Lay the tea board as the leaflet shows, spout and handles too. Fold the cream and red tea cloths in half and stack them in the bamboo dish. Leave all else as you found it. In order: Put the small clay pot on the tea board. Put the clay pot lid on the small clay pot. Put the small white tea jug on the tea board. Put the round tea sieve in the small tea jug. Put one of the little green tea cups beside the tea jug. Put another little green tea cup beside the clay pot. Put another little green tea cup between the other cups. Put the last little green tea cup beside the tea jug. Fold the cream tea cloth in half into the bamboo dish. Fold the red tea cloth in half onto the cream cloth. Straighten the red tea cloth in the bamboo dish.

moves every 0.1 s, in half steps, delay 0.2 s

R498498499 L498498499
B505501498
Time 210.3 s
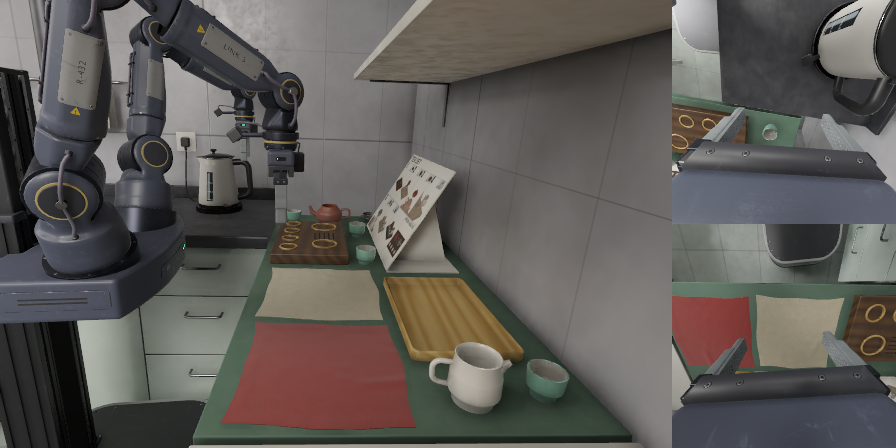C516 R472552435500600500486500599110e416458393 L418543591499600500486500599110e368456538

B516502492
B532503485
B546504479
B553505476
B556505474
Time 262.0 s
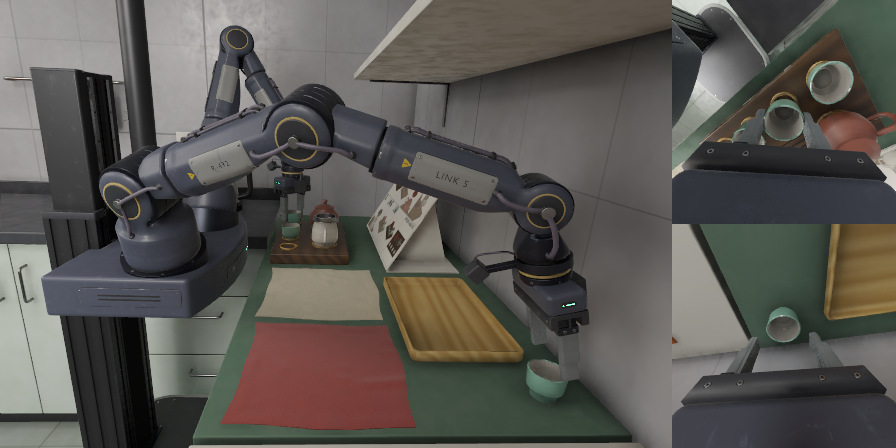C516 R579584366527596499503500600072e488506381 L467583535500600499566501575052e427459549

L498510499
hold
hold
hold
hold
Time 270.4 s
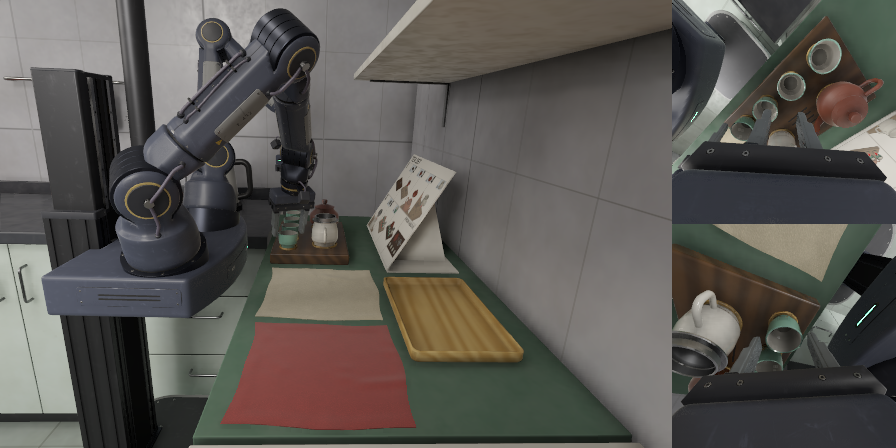C516 R469579494488597523411500454066e474475419 L468566523500600500577500564036e413456543

R534510387490520497500 L508528381500546500500e626524516
R534516384488520498500 L530528383498544499500
R537516383487520497500 L547528389497540500500
R534514387487518497500 L563526399497536500500
R531514387488518496500 L572524407498534499500
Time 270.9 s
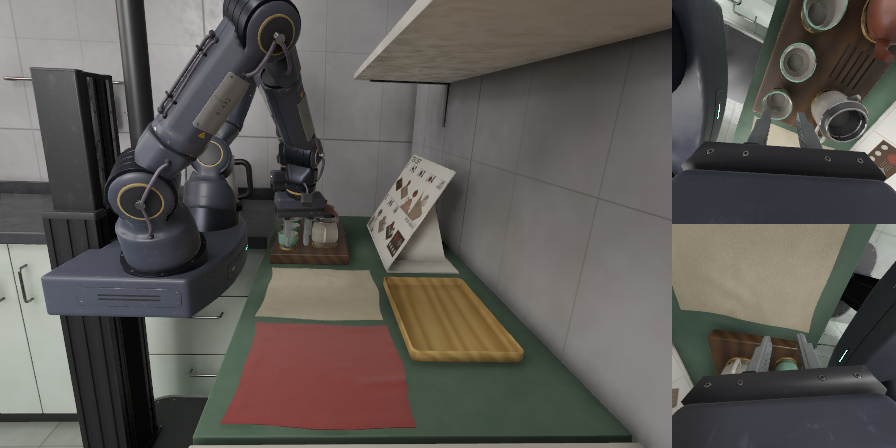C516 R478581465494599515404498471036e467469402 L473573493500600500595500530036e445462544

R533514385488520496500 L575534416498534499500
R536516385487520497500 L568544424500532500500
R536516388488518498500 L546550452501520498500
R533514388488520496500 L523550477
R526510403490518497500 L507532495
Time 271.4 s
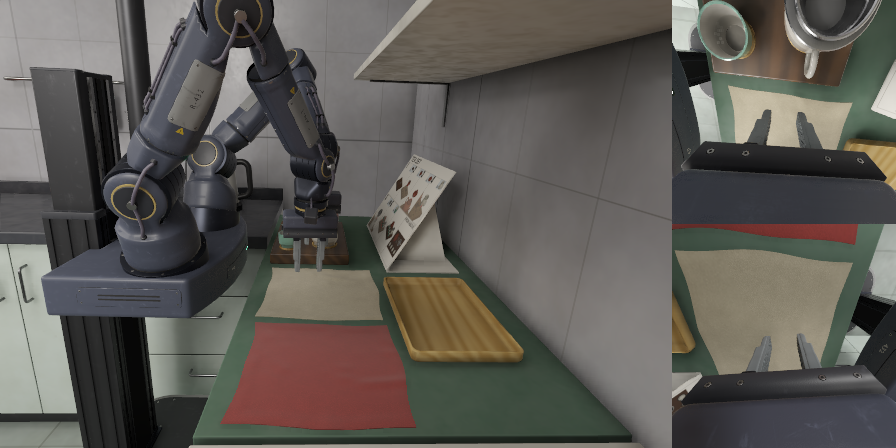C516 R488586435498600506401498488036e461467390 L490584472499600500600501503036e472476530

R521508425491512498500
R515506456494506498500
hold
hold
hold
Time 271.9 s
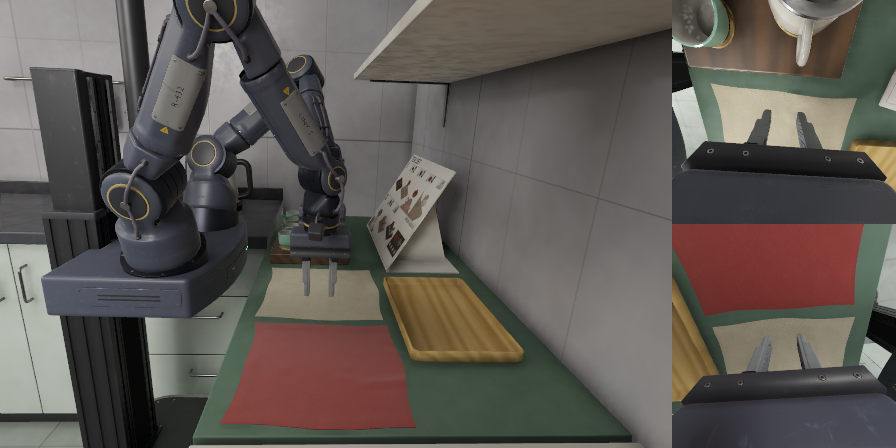C516 R492588419500600500400500498036e458467385 L491588471500600500600500502036e474478528

R497498500
hold
R498510503500502500500 L498510499
R498530509 L500530497
R498544509500502500500 L502544497
R499546504 L501546498
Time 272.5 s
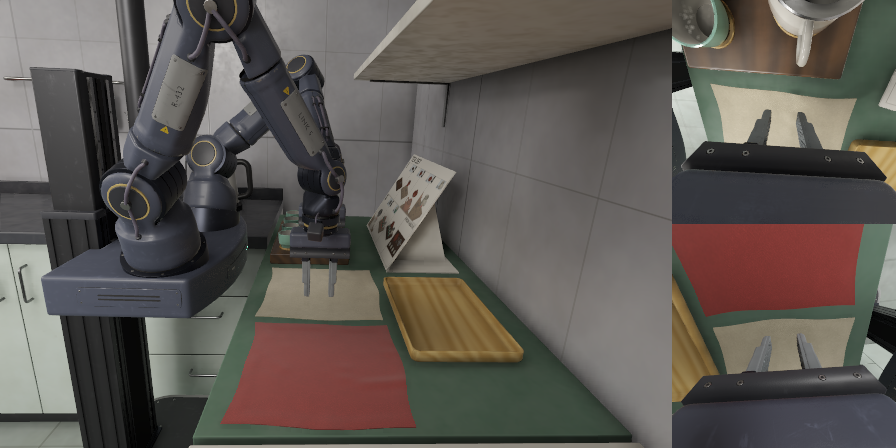C516 R492589419500600500400500498036e460469386 L491589471500600500600500502036e476480527

R499536502 L497536500
R499522502 L497524500498502499500
R497512500500500500490 L499512502498502499490
R498504499 L499504502500500500500
R500502497500500500490 L498502503500500500490
